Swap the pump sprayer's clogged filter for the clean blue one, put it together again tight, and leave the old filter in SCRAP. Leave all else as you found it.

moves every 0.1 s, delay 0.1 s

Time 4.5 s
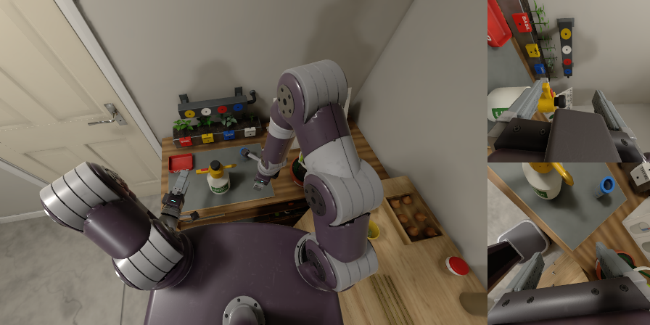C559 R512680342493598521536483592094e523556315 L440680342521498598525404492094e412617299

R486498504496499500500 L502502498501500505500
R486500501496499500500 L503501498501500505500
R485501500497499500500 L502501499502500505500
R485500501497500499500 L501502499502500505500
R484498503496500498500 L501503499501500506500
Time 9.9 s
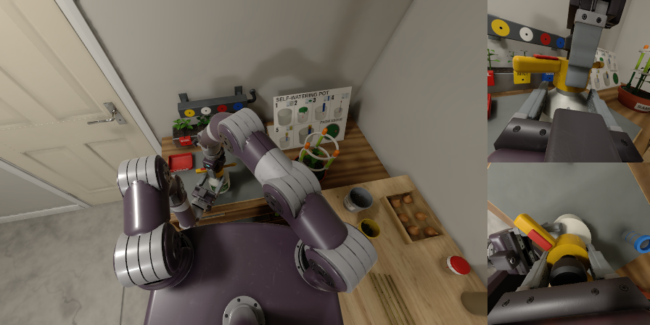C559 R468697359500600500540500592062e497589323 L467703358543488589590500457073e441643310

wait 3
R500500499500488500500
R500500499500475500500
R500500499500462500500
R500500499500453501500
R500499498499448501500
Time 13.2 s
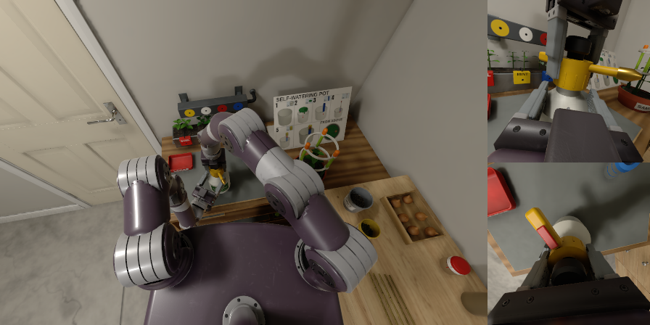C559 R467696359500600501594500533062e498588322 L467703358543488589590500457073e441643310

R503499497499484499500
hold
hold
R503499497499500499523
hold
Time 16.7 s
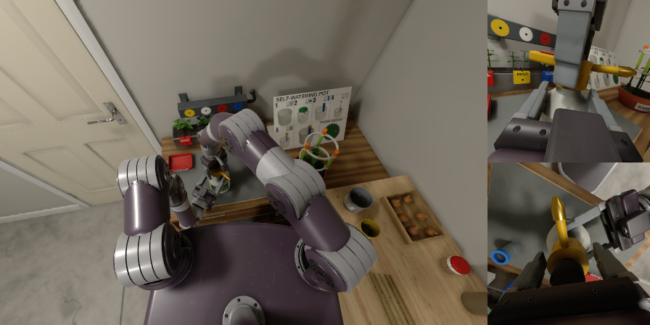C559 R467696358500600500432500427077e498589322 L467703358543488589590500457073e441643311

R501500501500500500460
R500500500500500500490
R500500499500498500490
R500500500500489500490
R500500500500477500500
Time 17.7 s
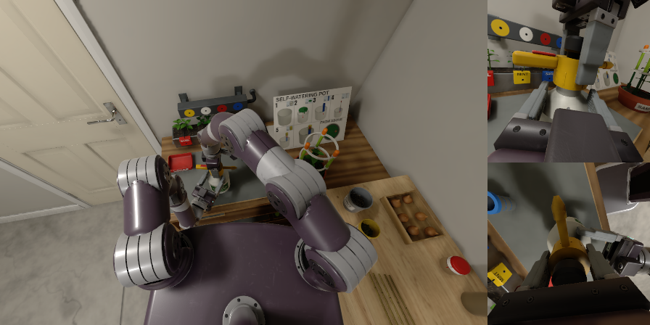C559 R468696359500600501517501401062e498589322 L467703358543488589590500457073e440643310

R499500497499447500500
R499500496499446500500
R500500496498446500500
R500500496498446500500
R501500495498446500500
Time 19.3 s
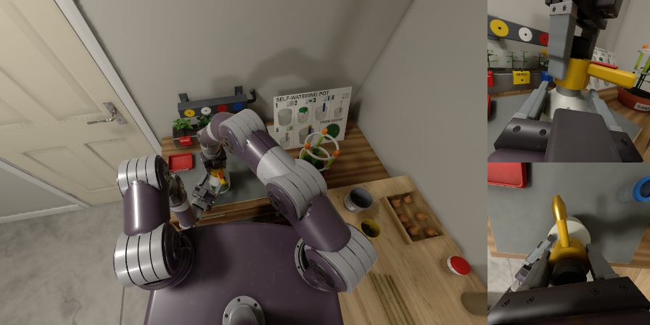C559 R467696358500600500589500545076e498588321 L467703358544488589590500456073e441643310

hold
R501494501
R501483501
R501475501499504500500
R501475501499511500500
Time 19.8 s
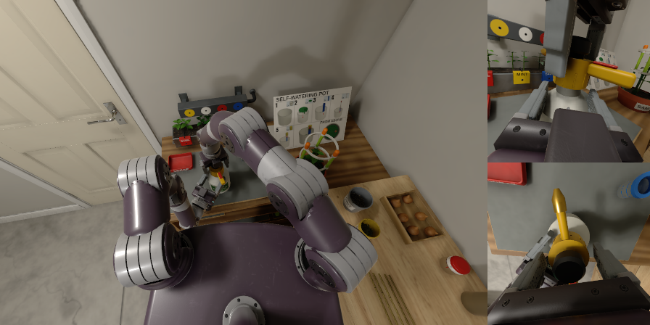C559 R467691358500600500589500545085e499583320 L467703358543488589590500456073e441643311

R501482501500524500500
R501492501500540500500
R500499501500550500500
R500501501500553499500
R501500501500553499500
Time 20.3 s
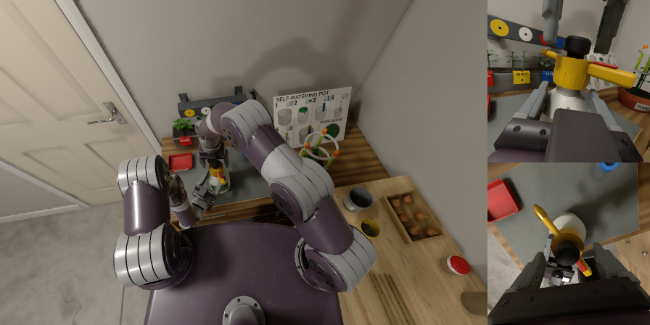C559 R467685358500600500596500472085e500580320 L467703358543488589590500456073e441643311

R501500501500553500500
R501500501500553500500
R501500501500553500500
R500500501500553499500
R500500501500553499500
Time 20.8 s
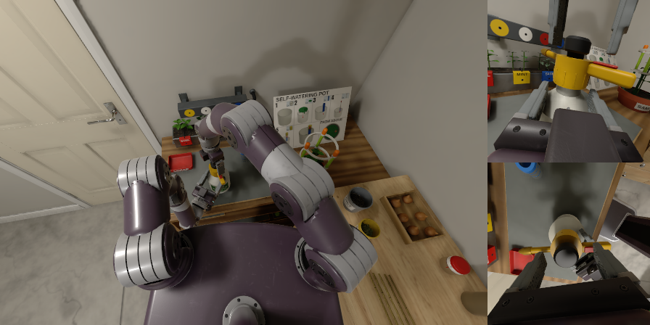C559 R468685358500600500529500404085e500580320 L467703358543488589590500456073e441643311

R500500501501553500500
R501500501501553500500
R501500501500553500500
R501500501500554500500
R501500501500554500500
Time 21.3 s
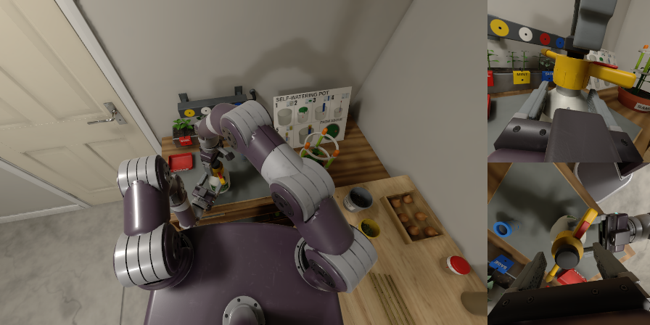C559 R467685358500600500443500418085e500580319 L467703358543488589590500456073e441643311

R500500501500553500500
R501500501500553500500
R501500500500553500500
R501500500500553500500
R500500501500553500500
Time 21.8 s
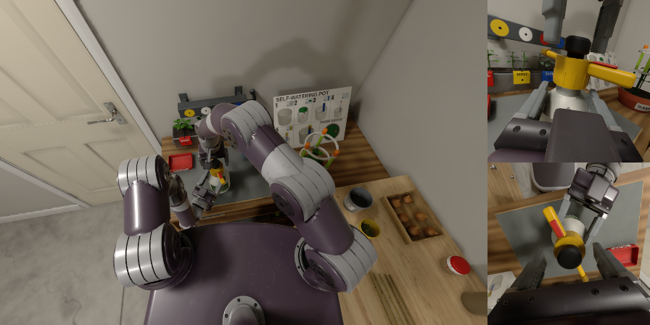C559 R468685358500600500400500504085e500580319 L467703358543488589590500456073e441643311

R500500501500553500500
R501500501500553499500
R501500501500553499500
R501500501501553500500
R501500501501553500500
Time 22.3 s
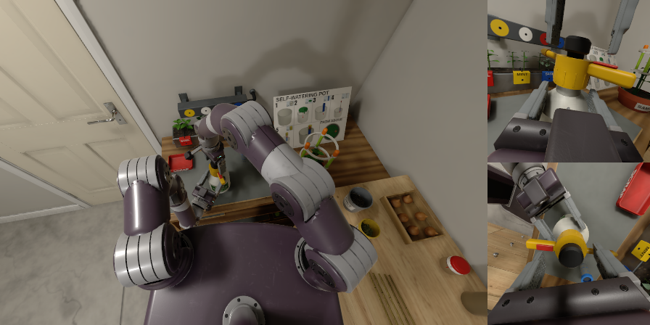C559 R468685358500600500457500591085e500581319 L467703358543488589590500456073e441643311

R500500501500553500500
R500501500500553500500
R501500500501553500500
R501504501501545500500
R501513501500532500500
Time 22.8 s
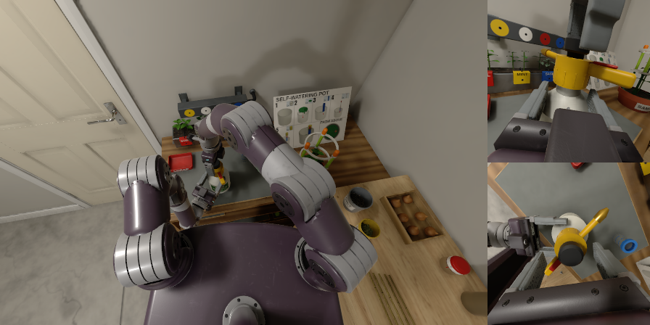C559 R467685358500600500549500587085e500581319 L467703358543488589590500456073e441643311

R501522501500518500500
R500527501500507500500
R501523500
Re495505505
R501502501
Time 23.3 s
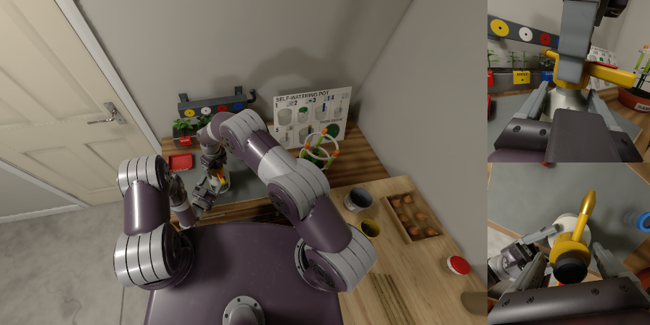C559 R468696358500600500563500578085e498589321 L467703358543488589590500456073e441642311

hold
R500500501500500500460
R500500501500500500460
R501500500500500500460
R500500499500500500490
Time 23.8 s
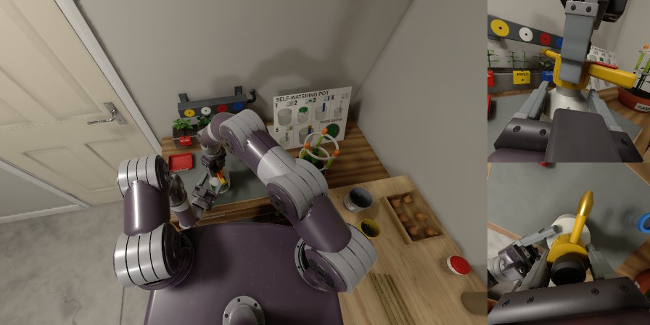C559 R467696358500600500563500578062e498589321 L467703358543488589590500457073e441642310

R500500499500500500490
R500500499500500500490
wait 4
R500500499500488500500
R500500499500475500500
R500500498500462500500
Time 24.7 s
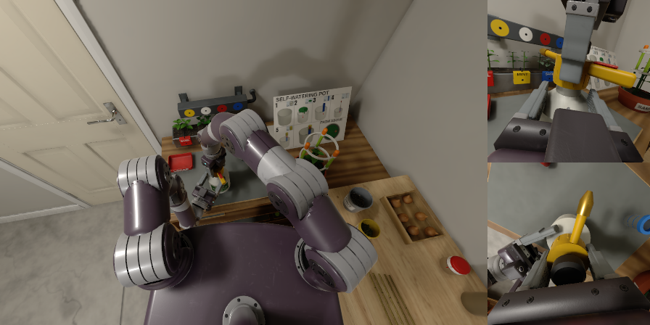C559 R468696359500600500548500588062e498589322 L467703358543488589590500457073e441643310

R500500498499452500500
R499500498499447500500
R499500497499446500500
R499500497499446500500
R500500497499446500500
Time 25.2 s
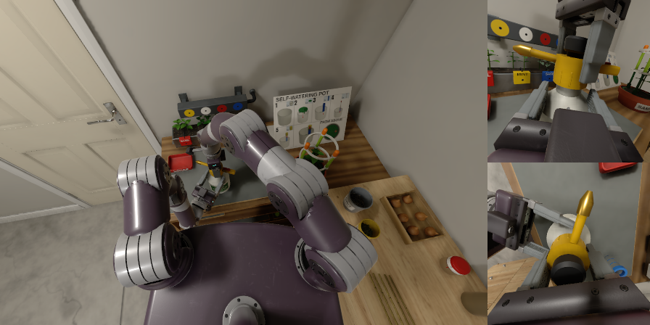C559 R467695359500600501466499594062e498589321 L467703358543488589590500457073e440643310

R500500496498446500500
R500500496498446500500
R500500495498446500500
R501500495498446500500
R501500495498446500500
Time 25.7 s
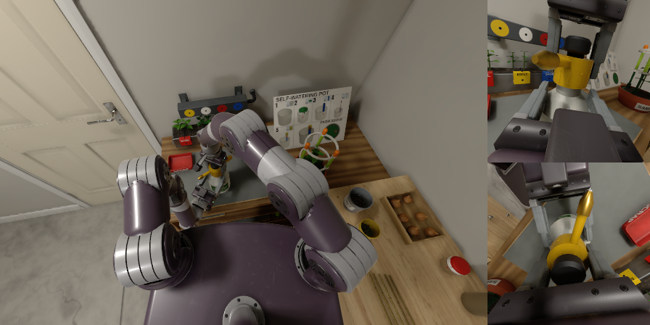C559 R467695359500600501402500521062e498589321 L467703358543488589590500456073e441643310

R502500495498446500500
R502500495498446499500
R502500495499446499500
R503500495499446499500
R503500495499446499500 L500507501496499501500
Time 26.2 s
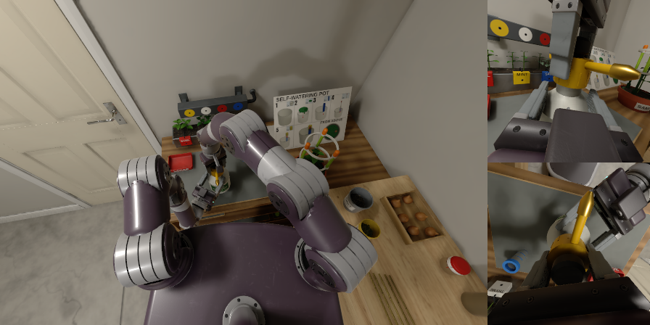C559 R467695359499600501430500429062e498588321 L467703358544488589590500456073e441643310

R504500496499446499500
R504500496499446499500
R504500496499446499500
R504500497499446499500
R504500497499446499500
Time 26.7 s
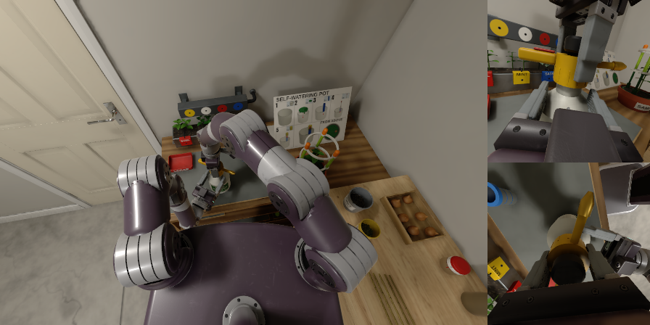C559 R467695359499600501533501405062e499588321 L467703358544488589590500456073e441642310

R504500498499446499500
R504500498499446499500
R503501498499448499500
R503501499499457499500
R503500499499469500500
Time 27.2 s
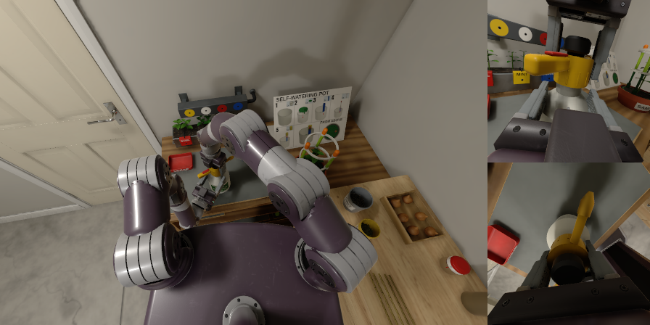C559 R467695359500600500595500470062e498588321 L467703358543488589590500456073e441642311

R502497499499483500500
R502493499
R502483499500498499500
R501473501
R501466501
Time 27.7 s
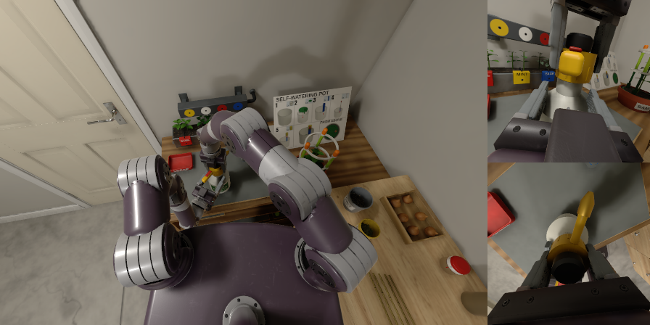C559 R467690358500600500599500485062e499583320 L467703358543488589590500456073e441642311

R501464501
R500471501
R500482501
R500492501
hold
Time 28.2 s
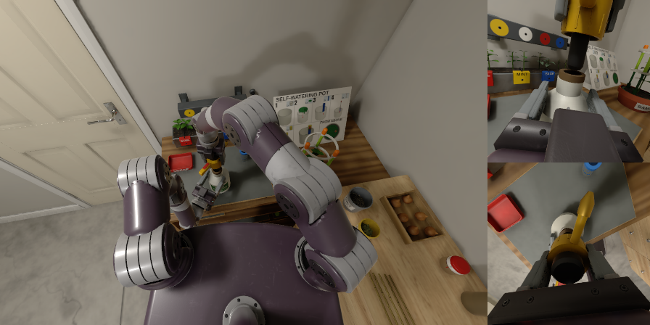C559 R467675358500600500599500485062e501575317 L467703358543488589590500456073e441642311

hold
R501500501
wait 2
R500500502
R500501503
hold
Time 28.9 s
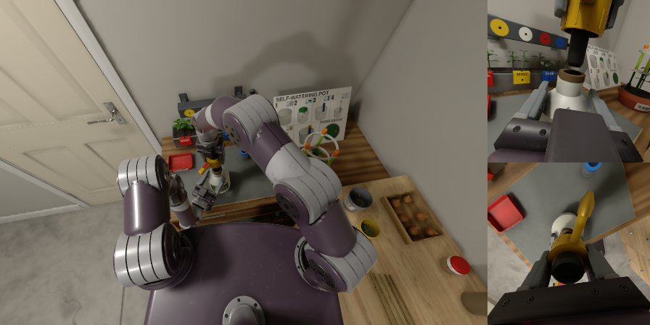C559 R467676359500600500599500485062e501575317 L467703358543488589590500456073e441642311

hold
hold
R506499500500501501500 L500506500496499502522
R514499499502503502500 L500506500495499502500
R526499497504505503500 L500501501493497503500
R537499494506507504500 L501495500490496504500
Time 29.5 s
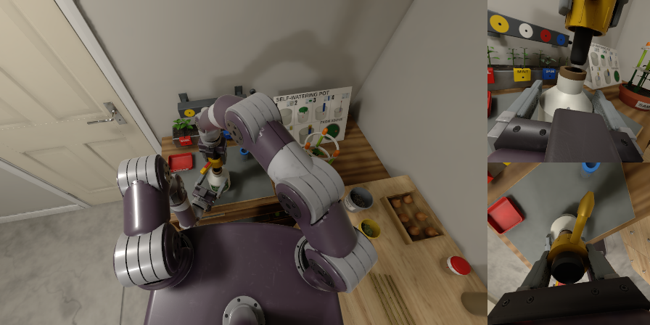C559 R474676357498600503598503481062e506571315 L467704358542495591591499458094e442640310

R544502492507508505500 L502492499487495506500
R547507492508509505500 L501491500485494507500
R547511493508509504500 L500491501484493506500
R545512494508510504500 L500492501484493506500
R540512496507509503500 L500493501486494505500
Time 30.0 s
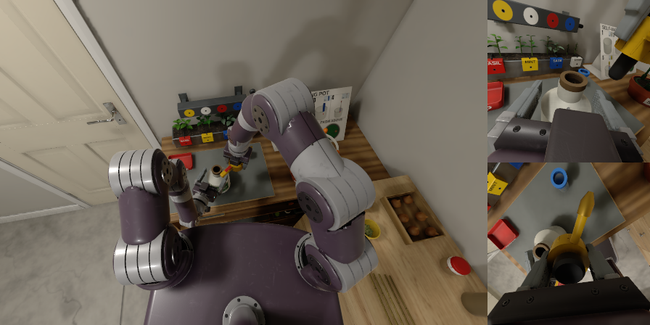C559 R495680355491598517594515468062e518563315 L467701358532521592595499468094e449619315

R535510496506508503500 L500493500488495504500
R533509495506508502500 L499493500488495503500
R537510495507509502500 L499492500486495504500
R538510496508510502500 L500491500484494504500
R530508496506508502500 L501490499483494504500
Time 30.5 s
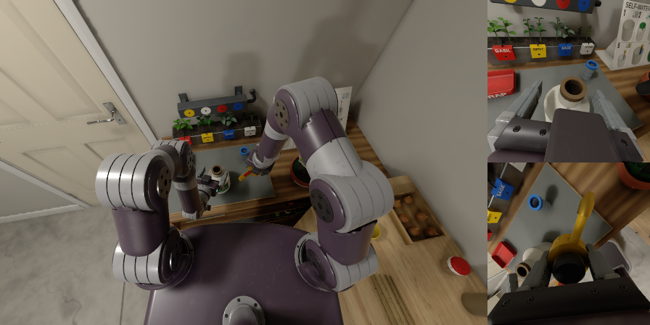C559 R514686353489594531586524455062e528565317 L466697358520546586597500477094e456600316

R519505497503505501500 L501490500483495504500
R508502498 L501490499482497503500
R502500499501501499500 L500489499482499503500
L500489498482500503500
L501489498482500503500
